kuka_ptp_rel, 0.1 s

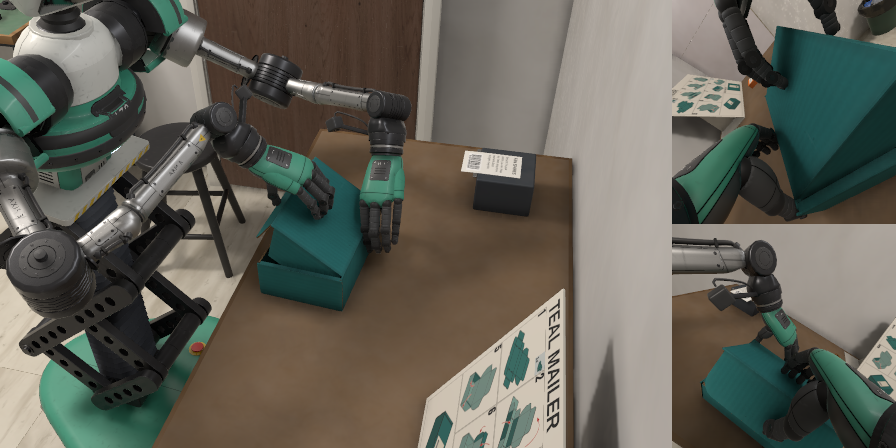R joints 74 40 -68 124 43 -79 71, 473 -9 131, 3 21 -98, 98 17 7, 70, tips 15 3 124, 21 87 125, 4 89 125, -13 85 121, -28 84 109. L joints 63 20 -43 71 74 -78 -58, 597 56 49, 13 1 -99, -5 100 0, 85, tips 15 3 124, 20 -96 126, 4 -97 125, -13 -97 122, -27 -94 107. Torso joints 227. Base. Camera 870 -901 861, -27 73 -63, 94 33 -2

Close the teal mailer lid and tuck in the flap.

R: PTP_REL {A1 -0.54, A2 0.47, A3 -0.33, A4 0.84, A5 -2.15, A6 0.88, A7 0.44}
R: GRIP(58.3)
R: SET_thumb({thumb_x 0.0, thumb_y 1.5, thumb_z 0.0})
R: SET_index({index_x 0.0, index_y -1.0, index_z 0.0})
R: SET_middle({middle_x 0.0, middle_y -1.1, middle_z 0.0})
L: PTP_REL {A1 -0.18, A2 0.06, A3 -0.05, A4 0.40, A5 -0.09, A6 0.05, A7 0.27}
L: GRIP(85.7)
L: SET_index({index_x -0.2, index_y -0.9, index_z -1.0})
